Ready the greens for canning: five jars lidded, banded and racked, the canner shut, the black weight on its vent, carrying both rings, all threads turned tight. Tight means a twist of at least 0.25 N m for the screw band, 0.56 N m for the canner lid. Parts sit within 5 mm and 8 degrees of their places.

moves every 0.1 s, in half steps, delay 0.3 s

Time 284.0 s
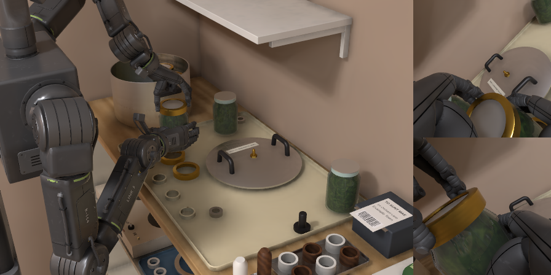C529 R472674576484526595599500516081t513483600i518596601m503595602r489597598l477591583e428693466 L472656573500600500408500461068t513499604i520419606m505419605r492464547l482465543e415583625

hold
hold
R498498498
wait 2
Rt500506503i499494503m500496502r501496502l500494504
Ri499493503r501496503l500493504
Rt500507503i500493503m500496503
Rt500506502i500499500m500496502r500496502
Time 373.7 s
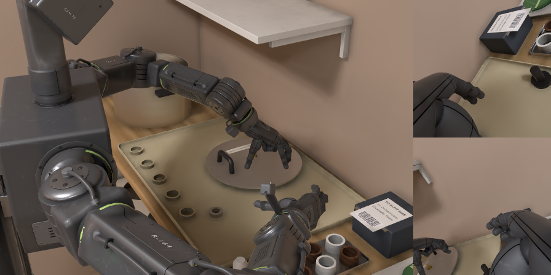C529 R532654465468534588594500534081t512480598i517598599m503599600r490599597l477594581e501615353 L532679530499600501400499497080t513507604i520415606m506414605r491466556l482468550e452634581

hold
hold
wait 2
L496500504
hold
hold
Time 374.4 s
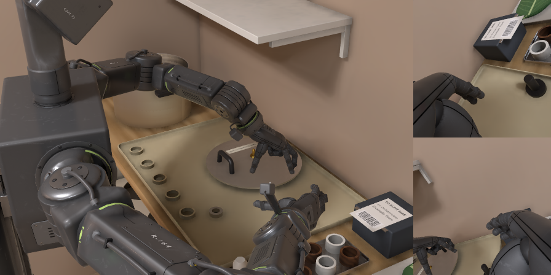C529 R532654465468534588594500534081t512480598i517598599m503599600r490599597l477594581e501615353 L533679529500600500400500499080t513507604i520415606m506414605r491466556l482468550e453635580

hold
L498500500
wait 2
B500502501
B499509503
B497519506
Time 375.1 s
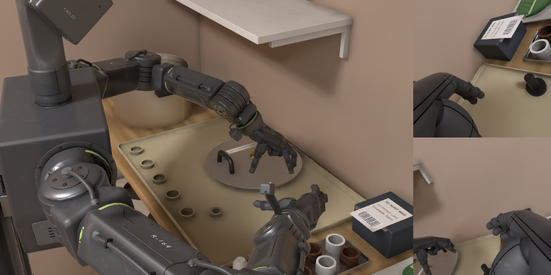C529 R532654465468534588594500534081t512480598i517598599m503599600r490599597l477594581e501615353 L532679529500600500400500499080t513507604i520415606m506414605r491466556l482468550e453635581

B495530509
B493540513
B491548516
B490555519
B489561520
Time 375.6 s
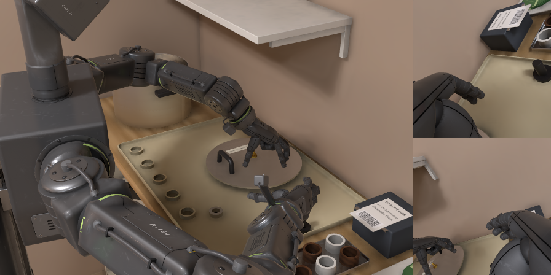C529 R527654478465533588593500537081t512480598i517598599m503599600r490599597l477594581e499614366 L526679542499600500400499496080t513507604i520415606m506414605r491466556l482468550e444635592

B489564521
B488566522
B488566522
B488564521
B489559520
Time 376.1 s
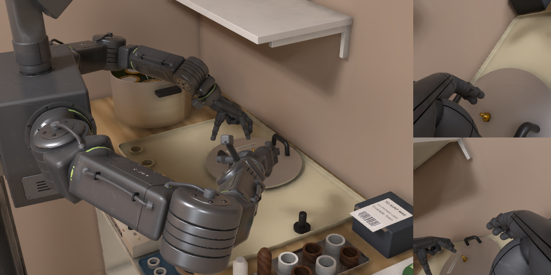C529 R511654516459534585590500544081t512480598i517598599m503599600r490599597l477594581e491615401 L505679579500600500401500489080t513507604i520415606m506414605r491466556l482468550e420635622

B490554519
B492547516
B494539513
B495529509
B497518506
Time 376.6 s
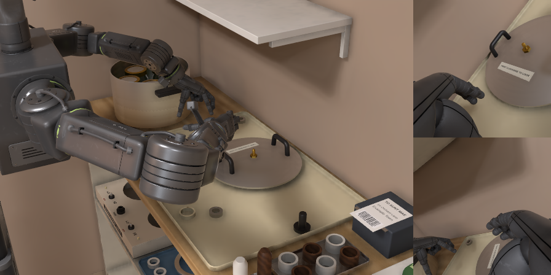C529 R492654550453534581587500550081t512480598i517598599m503599600r490599597l477594581e481615434 L481679613500600499402500482080t513507604i520415606m506414605r491466556l482468550e394635650

hold
hold
hold
hold
hold
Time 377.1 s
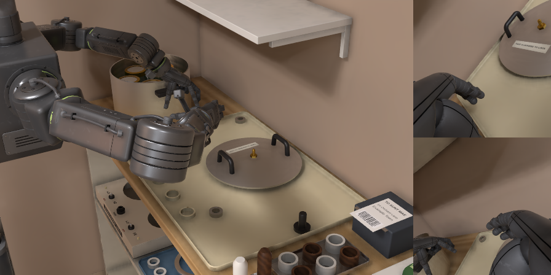C529 R487654559451534581586500552081t512480598i517598599m503599600r490599597l477594581e478615442 L475679622500600500402500480080t513507604i520415606m506414605r491466556l482468550e388635657

hold
hold
R490502503498496496500
R479510508497488492500
R462518514494476483500
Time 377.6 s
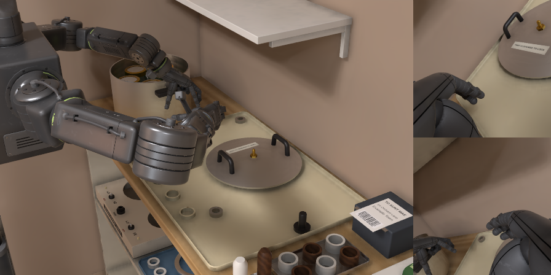C529 R487654559451534581586500552081t512480598i517598599m503599600r490599597l477594581e478615442 L475679622500600500402500480080t513507604i520415606m506414605r491466556l482468550e387635657

R447528522491466475500
R434540526490458465500
R426552527487452456500e522546537
R424564527486450450500e519564541
R432572530485452442500e517576544
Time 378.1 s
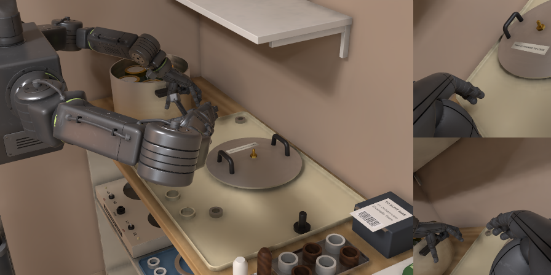C529 R480659562444544570576492565081t512480598i517598599m503599600r490599597l477594581e481618446 L475679622500600500402500480080t513507604i520415606m506414605r491466556l482468550e387635657

R448576534485458436500e513586546
R469576537488468430500e505594547
R493574541493480427500e493604543
R519566543495496425500e481610538
R545554542497512425500e468614532
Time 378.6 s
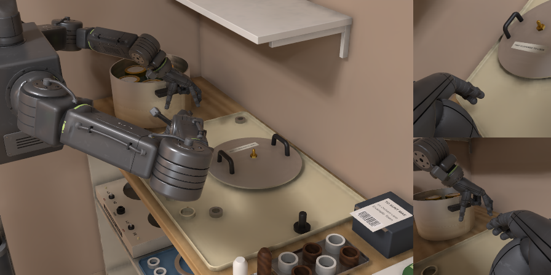C529 R468674567448572546544477587081t512480598i517598599m503599600r490599597l477594581e484633454 L475679622500600500402500480080t513507604i520415606m506414605r491466556l482468550e387635657

R568540534500528430500e457610527
R586528522502540434500e447606520
R596520507501550440500e442598515
R598512489502554448500e438590511
R594508475501556456500e439578507
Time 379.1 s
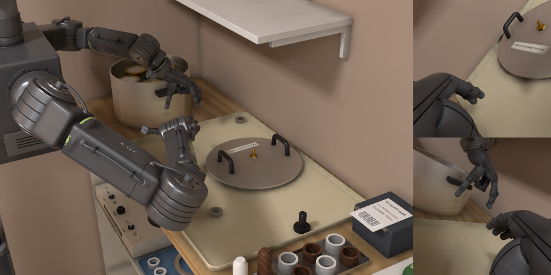C529 R478685575492589545534460585081t512480598i517598599m503599600r490599597l477594581e478654461 L475679622500600500402500480080t513507604i520415606m506414605r491466556l482468550e387635657

R583504466500552464500e443564503
R569504462499544472500e451550504
R550502468498534480500e463536504
R529500477499522488500
R514498488
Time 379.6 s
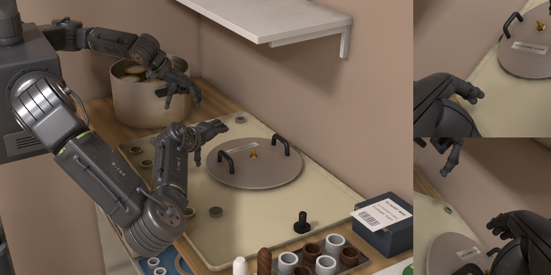C529 R498687571534585540549448570081t512480598i517598599m503599600r490599597l477594581e466669462 L475679622500600500402500480080t513507604i520415606m506414605r491466556l482468550e387635657

hold
hold
hold
hold
hold
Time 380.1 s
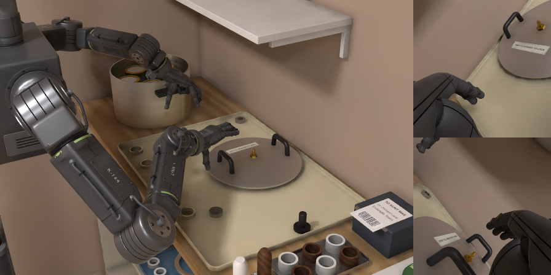C529 R502687568542584536553446565081t512480598i517598599m503599600r490599597l477594581e463672462 L475679622500600500402500480080t513507604i520415606m506414605r491466556l482468550e387635657

hold
R496498502
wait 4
R500500498500500498500 L528502485498498496500t500496500i500502499m500505500
L560504473497494492500t500490500i500507499m500510500
L594508459496492485500t500488500i500510499m500513500
L613508451494488483500t500489500i500512500m500513500
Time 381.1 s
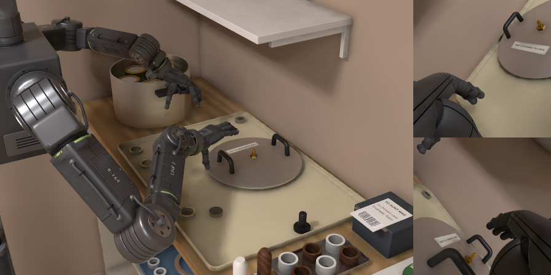C529 R502687568542584536553446565081t512480598i517598599m503599600r490599597l477594581e463672462 L475679622500600500402500480080t513507604i520415606m506414605r491466556l482468550e388635657

L621510446492488481500t500489500i500514501m500512501
L625510444492488479500t500497500i500503500m500501500
L627510445493488477500t500488499i500506500m500504499r500500499l500499499e597526433
L627510445495486477500t500497500m500504500r501500500l500499500
L627510445495486477500t500496500i500505500m500505500r501500500
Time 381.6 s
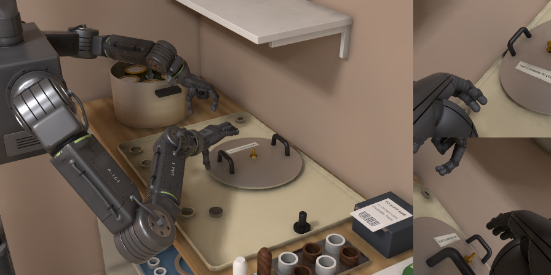C529 R502688568542583536552445565081t512480598i517598599m503599600r490599597l477594581e463672462 L495681613509600496404507474046t513491605i520432606m506432605r491466556l482468550e406642648

L628512443493486477500t500495500i500503500r500499500
L625516444493488477500t501483497i499508499m499507498r499500498l500500498
L623518446492488479500t500497500i500502500m500502500r499500500l500501500
L611520451494490481500t500505500i500499500m500499500
L592520459496490483500l500500501
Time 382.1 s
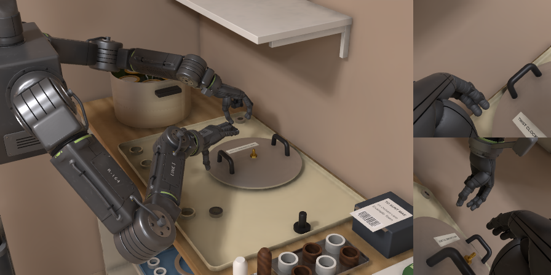C529 R502688568542583536552445565081t512480598i517598599m503599600r490599597l477594581e463672462 L522684602523597492409519464035t513483604i520436605m506436605r492466555l482467550e424646631

L558514471
L528506485t500502500
L509500495
hold
hold
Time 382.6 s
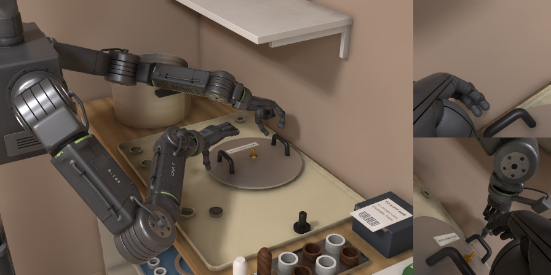C529 R502688568542583536552445565081t512480598i517598599m503599600r490599597l477594581e463672462 L542687593533594490413527458036t513485604i520437605m505436605r491466555l482467550e435647613

hold
Rt500501500i501499500
Rt500502502i501497502m500499501r500493502l500501499
Rt501505504i502494504m501496503r500464501l501484507
Rt501507504i502493504m502493504r501443484l503453503
Rt500508503i501493503m502492504r502445464l505441480
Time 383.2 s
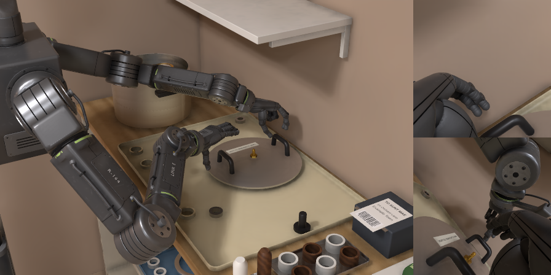C529 R502688568542583536552445565081t512481599i518597599m503599600r490598597l477594581e463672462 L543688593534593491414527458036t513485604i520437605m505436605r491466555l482467550e435647613

Rt500505502r501470459l505457461
Ri500498501r500490473l502484467
Rr500499490l500499484
Rr500500498l500500496
R500502502t500506501i500490501m500494500r501500498l501500498 L500504500
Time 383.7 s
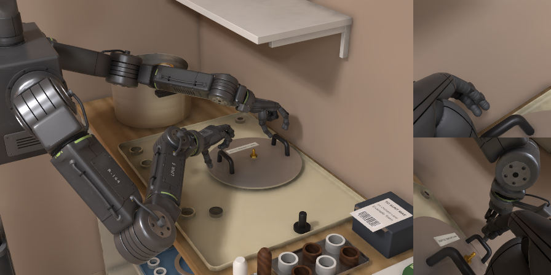C529 R502688568542583536552445565081t513489603i520590604m505590605r491534559l482532555e463672462 L543688593534593491414527458036t513485604i520437605m505436605r491466555l482467550e435647613

R505510507t500511501i500485501m500488500 L504512500498500498500
R511518511t500511501i500487500m500487500 L508522499
R514526514t500513500i500489500m500487500 L510530499
R514528514t500513500i500488500m500488500 L510532497e514496469
R512528514t500513500i500494500m500488500 L508532497e514494469
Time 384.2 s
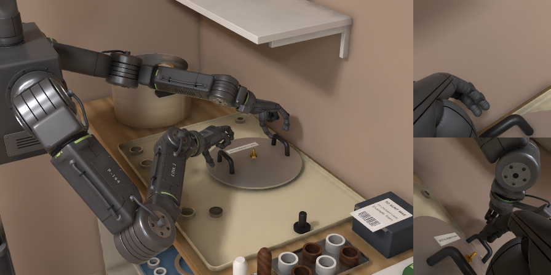C529 R503689569542583536552445565067t513499604i519576605m505579605r492534556l482533550e463673463 L544689593535593490414528457036t513485604i520437605m505436605r491466555l482467550e436647611

R511524511t500505500i500495500m500495500 L508526497e513490471
R509522511t500504500i500497500m500495500 L506524497e513492471
R505516507t500499500i500499500m500499500 L504516498
Rt500508499i500496499m500496499r500500499l500500499
Rt500501500i500499500m500499500r499500500l499500500
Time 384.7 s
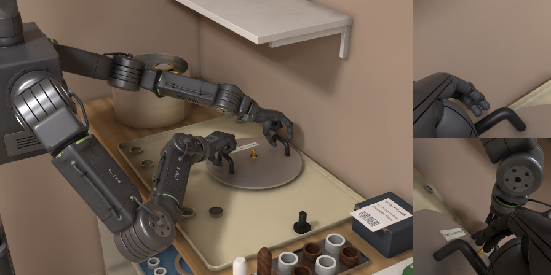C529 R506695571542583536552445565041t513512604i519565605m505566605r492534555l483533550e463674466 L546696592535593490414528457036t513485604i520437605m505436605r491466555l482467550e438647606

Rt500507500i500496500m500497500l500500499
Rt500499501i500501501m500500501l500500501
Rt500499500
Rm500501500r501500500
hold
hold
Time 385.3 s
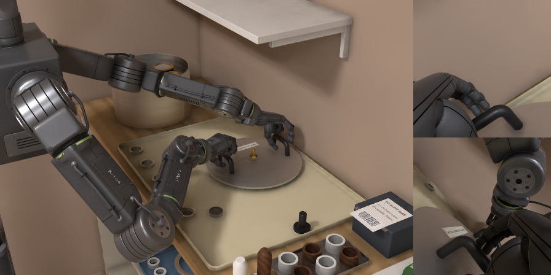C529 R507696572542583536552445565036t513515605i519563606m505563605r491534556l482533550e462675466 L547697592535593490414528457036t513485604i520437605m505436605r491466555l482467550e439646604

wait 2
Rt500505500i500494499m500495500 Lt500495500i500505500m500504500
hold
Rt500505500i500494500m500495500 Li500505500m500504500
Rt500504500i500496500m500495500 Lt500496500i500505500m500504500
Rt500504500i500496500m500495500 Lt500497500i500505500m500504500
Rt500504500i500495500m500495500 Lt500497500i500505500m500504500
Rt500504500i500495500m500495500 Lt500497500i500505500m500504500
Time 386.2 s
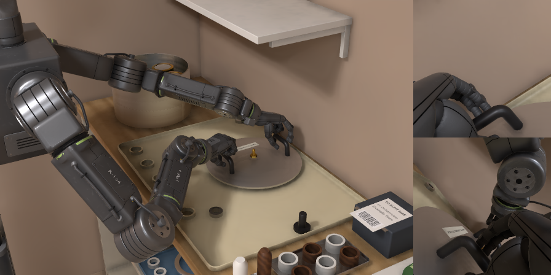C529 R507696572542583536552445565026t513520604i519558605m505558605r492534555l482533551e462675466 L547697592535593490414528457027t513480604i520442605m505440605r491466555l482467550e439646604

Rt500504500i500496500m500495500 Lt500496500i500505500m500504500
Rt500504500i500495500m500495500 Li500505500m500504500
Rt500504500i500495500m500495500 Lt500496500i500505500m500504500
Rt500504500i500495500m500495500 Lt500496500i500505500m500504500
Rt500504500i500500499m500495500 Lt500496500i500506500m500504500
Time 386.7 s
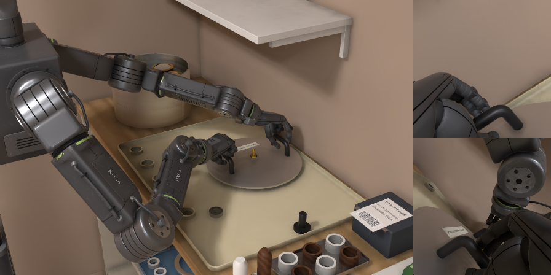C529 R507696572542583536552445565013t513525604i520551605m505551605r492534555l482533551e462675466 L547697592535593490414528457015t513476604i520449605m505447605r491466555l482467550e439646604

Rt500505500m500495500 Lt500496500i500505499m500504500
Rt500506498i499494498m500497498l500500499 Lt500496500i500504499m500504500
Rt502519492i498487496m499492495r500500498l500500498 Lt499496500i500501499m500504500
Rt503525488i497484494m499491493 Lm500504500
Rt502520491i498487495m499494496r500500497l501500498 Lt500494498i499503499m500502499
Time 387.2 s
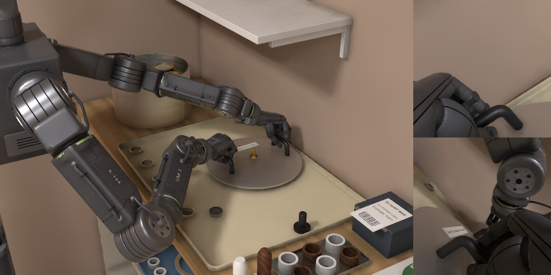C529 R507696572542583536553445565004t513530605i520550605m505543605r492534555l482533551e462675466 L547697592535593490414528457004t513470604i520456606m505452605r491466555l482467550e439646604

Rt501522489i497486494m499494496l501500498 Lt503481492i497510496m499507496r500500498l501500499
Rt502524487i497484493m499493496r500500498 Lt505469483i495517492m499512492l501500498
Rt502527485i497483492m500492495r500500498l500500498 Lt505467480i495518490m499513491r500500497
R496484502t503528483i497480490m501491494r499500498l500500498 L494484501t505469481i495518490m499510493l501500498
R492466503m499492495r499500498 L489464505t504471483i495518491m500506496r500500498l500500498
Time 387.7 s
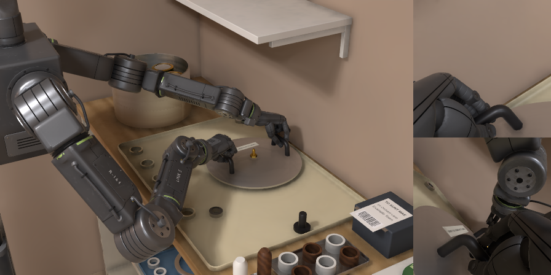C529 R507696572542583536553445565000t514534603i519547605m503539602r492534552l483533548e462675466 L547697592535593490414528457000t513466604i520457605m505459603r491466554l482467549e439647604

R483442506500496500500t502528484m499491495r500500498l500500498 L480438512500498500500r500500498
R471418511500494500500t502527484i497480490r500501498 L465416522500494500500r500500498l500500498
R458404517500490500500 L448402534500490500500i495519490r500500498
R445400526500486500500 L432398544500488500500r500500498l500499498e461474594
R434404532498482498500m499493495r500501499l500501499 L419402555500484500500r500499498e454472595
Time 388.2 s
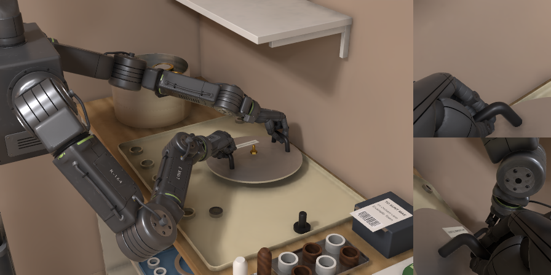C529 R506691572542583536552445565000t514536602i518546605m505538602r492533549l482533545e464673467 L546692593536593490414528456000t513464603i520457605m504464600r492466551l482467546e437645611

R427412538498480498500 L412410562500484502500r500499498l500499498e447472592
R423418541500480500500 L405418567500482502500e441476588
R422424543500480500500 L403422571500482502500e438474583
R420428547500480500500t501527484m499494496r500501499l500501499 L400428575500482500500e434478577
R419434551500478500500 L400432577500482502500t503472483r500499499l500499499e429474574
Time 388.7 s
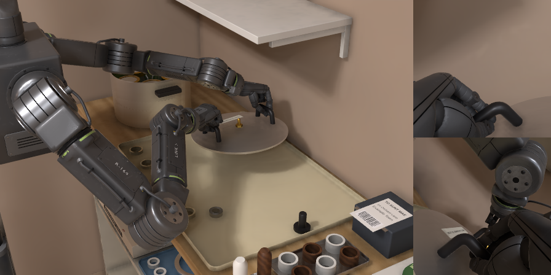C529 R495673579538583540545445570000t514536602i520546605m505537601r492535548l482534544e470670473 L532674603537593494419528448000t514464603i520457605m504465600r492466548l482466544e427641630

R419438557500478500500 L400436579500482502500e427472568
R420442559500480500500 L402440583500482502500e422470565
R424444563500482498500 L403444587500484502500e420452563
R425448570500482498500 L405448589502484502500e412442562
R427452574500482498500e504476601 L408452594502484502500e409436556
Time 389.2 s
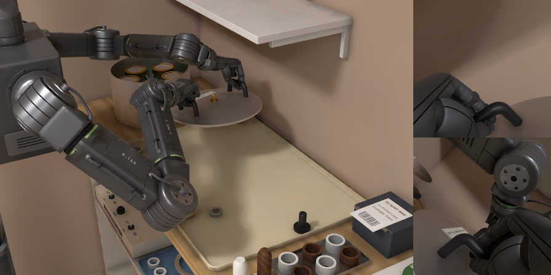C529 R480660589532583545536445576000t514536602i520546605m505537601r492536547l482535543e475668488 L513661619537593498427528438000t513464603i520457605m504465600r492465547l481465542e413636645

R430458578500482500500t500527484m499495497e511460596 L410458598500484502500e406448547
R434464581500482500500e522440587 L411464602500482502500e405462539
R439470585500478500500e525428579 L413470606500480502500e404474531
R445476586500476500500e515438574 L414476611500476502500e407480523
R449482587500472500500e502452567 L414482615500474502500e409484519
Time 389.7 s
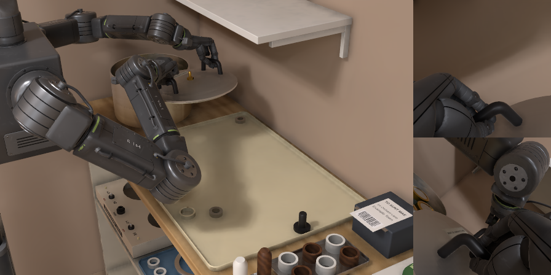C529 R465651605527583548526446580000t514536602i520546605m505537601r492536547l482535543e476662507 L495652638537593502435528430000t513464603i520457605m504465600r492465547l481465542e394626656

R455488587500468500500e495464562 L412488616502470502500t502473485r500499500e414488512
R457494588502464500500e491466555 L410494616502466500500e418488508
R461498588502462500500e490466553 L408498616502464500500
R465502589502460500500e492456553 L408502616500462500500
R465504589502460500500e498436554 L406504614500462502500
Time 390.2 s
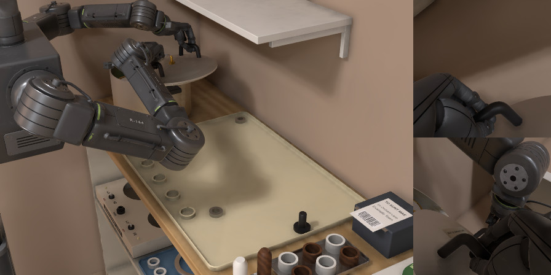C529 R455647624518584551512446583000t514536602i520546605m505537602r492536547l482535543e477652522 L478649661536593508448527419000t513464603i520457605m504465600r492464547l481465542e376623660

R465508591502462500500t499526484i495480490e499416558 L406508612500462502500
R466508585502466500500e495406560 L413508602500468502500
R469506577502472500500e487410557 L425508588502474502500
R477502556502480500500e484428546 L444504564502482500500
R488498531t498525486m499492494e489454529 L465500536
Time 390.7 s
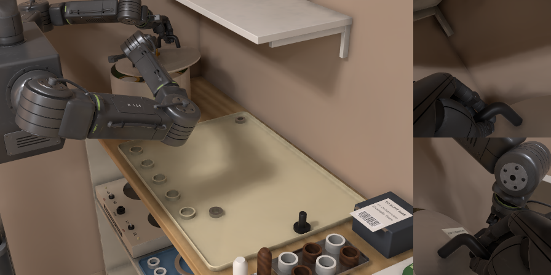C529 R447649643504584554490446584000t514536602i520546605m505537601r492536547l482535543e476640533 L460651686532593517471527408000t513464603i520457605m504465599r492464547l481465542e361621660

Re494476513
L494496499500498502500
hold
hold
hold
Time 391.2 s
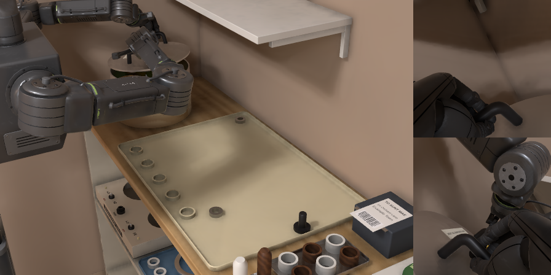C529 R443651653498584555481446582000t514536602i520546605m504536601r492536547l482535543e474631539 L451652697531593521480528406000t513464603i520457605m504465599r492464547l481465542e357620659

hold
R497496492 L501494494
R497494490 L501494492
hold
hold
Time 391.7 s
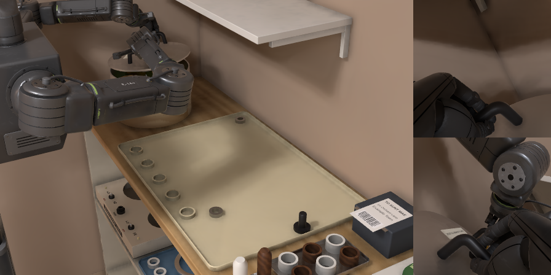C529 R443651653498584555481446582000t514536602i520546605m504536601r492536547l482535543e474631539 L451652697530593521481527406000t513464603i520457605m504465599r492464547l481465542e357620659

hold
R497496494
hold
R497498494502498500500i495480490m499492494 L498496496502502502500
R499506492503498506500e502502496 L501502494503502508500t501473485i494519489
R501518490506498515500e505510491 L501512492506502515500
R501530490506498517500e503518490 L503524492506500517500
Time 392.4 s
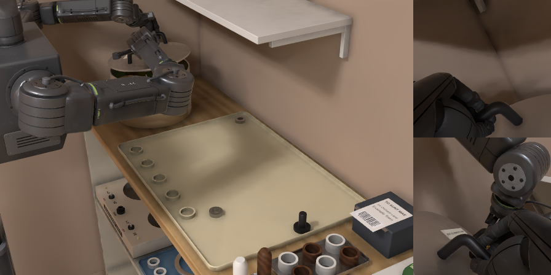C529 R443650653498584555481446582000t514536602i520546605m504536601r492536547l482535543e474631539 L451652697530593521481527406000t513464603i520458605m504465599r492464547l481465542e357620659

R503538490506500515500e499530492 L501532494506500515500
R501538492e495530495 L501534494
R499534494e494524497 L498530496
R495522493e494514503 L496520496
Re498504502 L496508496500502502500
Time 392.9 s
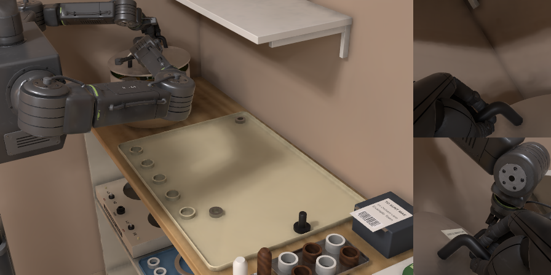C529 R443656652491581558486442580000t514536602i520546605m505536601r492536547l482535543e474636537 L452657696522595524478529407000t513464603i520458604m504465599r492464547l481465542e360622660

Rt498524487
hold
Ri495479489m499491493
hold
R497502494500502500500t498513495i498489496m499495497
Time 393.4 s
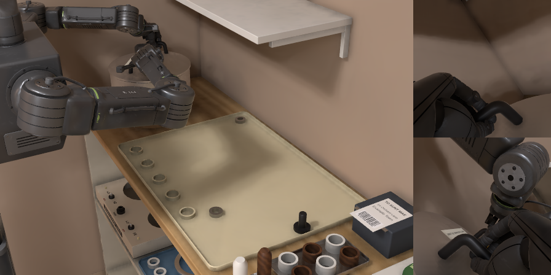C529 R443659653490581558487441580000t513537602i520546605m505536600r492536547l482535543e474638537 L452660696521595524478529407000t513463602i520458605m504465599r492464547l481465542e361622660

R497502494500504498500t501500500i499500500m500500501
R497502494500506498500t500499500i500501500m500501500
R497502494500506498500t499498500i499501500m500502500
Rt499498500i500500499m500502499
Rt499497500i500501499m500503500 Lt500475486i493520490m500505497
R499490488500498500500t498489501i500507499m501514502r500500502l500499503
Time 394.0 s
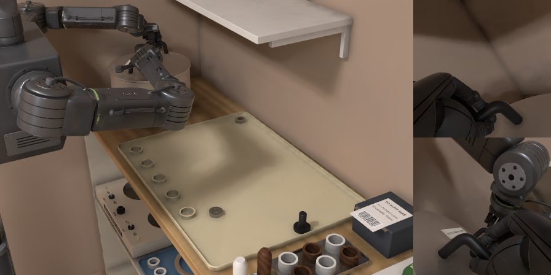C529 R443660652491581559489441580000t515536602i520549605m505537601r492536547l482535543e473641537 L452660696521595524478529407000t513463602i520458605m504465599r492464547l481465542e361622660

R501472476500494500500t498482502i500515499m501518503r500499503
R509452461500492500500t499484502i500517500m501521504r500498506l501498505 Li493522488m500506496
R515436445t500489501i500509500m500515502l500500503
R522432434t500495501i500501501m500509501r500500503l500500503 L503500494502506500500
R526436431500498500500m500503501r500500503l500500501 L511500493502518500500
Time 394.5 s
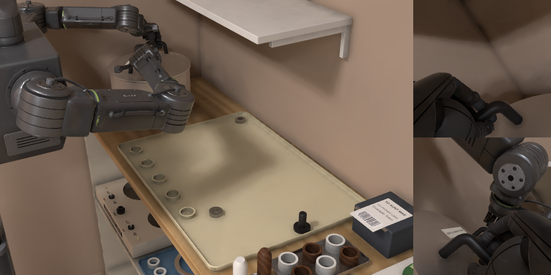C529 R443658651491581558489441580021t513523603i520559604m506553603r492535549l481534545e475639535 L452660696521595524478529407000t513463602i521457606m504465600r492464547l481465542e361622660

R523450442t500499500r500500502l500500501 L519500490500530500500
R517470462m500499500l501499502 L528500485500542502500
Rr500500501 L534500482500550502500
L537500478500558500500
L538500472500562500500
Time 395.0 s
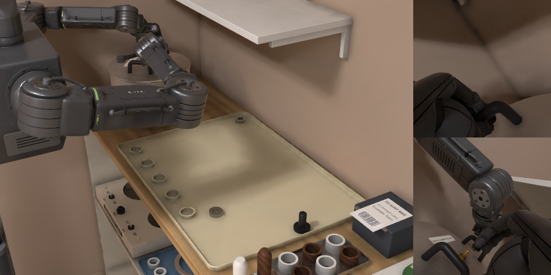C529 R448646639490580558487441579036t513516604i520564605m506564606r492534555l482533548e484632525 L454660696523595522469529409000t513463602i520457605m504465599r492464547l481465542e360622660

L538500468500564500500
L536502464500564500500t500476487i493523487
L533502462500566498500
L529502459500566498500
L525502459500566498500
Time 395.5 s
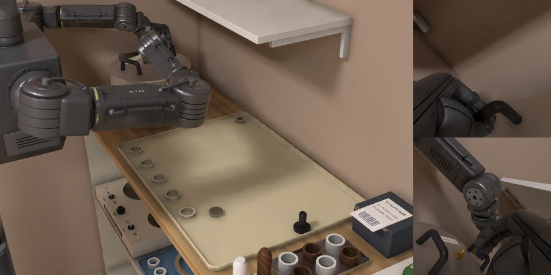C529 R449645638490581558487441580036t513515604i520564605m506563605r492534555l482533550e484632524 L462660691529595511436528428000t513463602i520457605m504466599r492464547l481465542e359622660

L521502456502564498500
L518502454502564498500
L514502451502564498500
L510502451500564500500m500506495e530506504
L506500450500564500500e528510501
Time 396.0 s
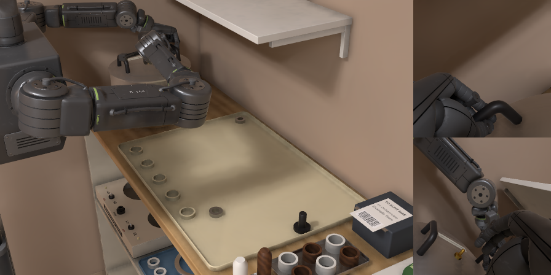C529 R449645638490581558487441580036t513515604i520564605m506563605r492534555l482533550e484632525 L468661683531595498411528463000t513463602i520457605m504466599r492464547l481465542e361622660

L502500450500564498500e532512502
L500500452500560498500e534512502
L495500455500554498500
R496498496 L495500461500546498500t500477488
L492500465500538500500
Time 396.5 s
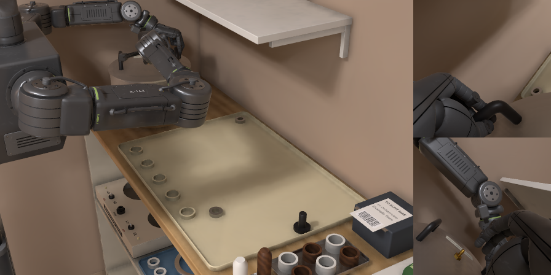C529 R449645638490581558487441580036t513515604i520564605m506563605r492534555l482533550e484631525 L470661674527595485404528503000t513463602i520457605m504466599r492464547l481465542e365624660

L493500473500528500500
hold
hold
hold
hold
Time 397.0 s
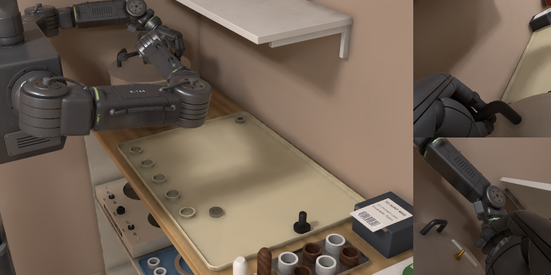C529 R449645638490581558487441580036t513515604i520564605m506563605r492534555l482533550e484632525 L470661668523595478408529528000t513463602i520457605m504466599r492464547l481465542e369625660

hold
hold
hold
R497496492
hold
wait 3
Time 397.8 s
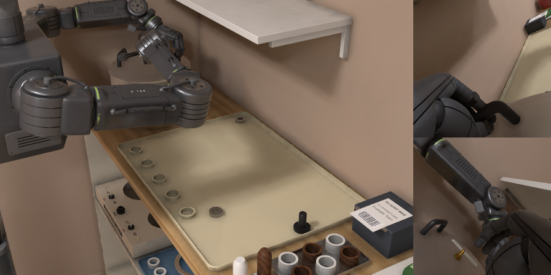C529 R449645638490581558487441580036t513515604i520564605m506563605r492534555l482533550e484632524 L470661668523595477409529529000t513463602i520457605m504467599r492464547l481465542e370625660

L495502487502506498500t500488495i497513494m500503498
L495502487502510498500t500501500i500501500m500501500
Li502499500m500499500
L497502494502508500500t500502500i504500500m500498500
Lt499502500i501500499m500497500
R501498494500500502500 L496494498500502498500t499503500i500499499m500497500
R511492471501506512500 L492478501497496494500t499511502i501488500m500486504r500500502l500501503
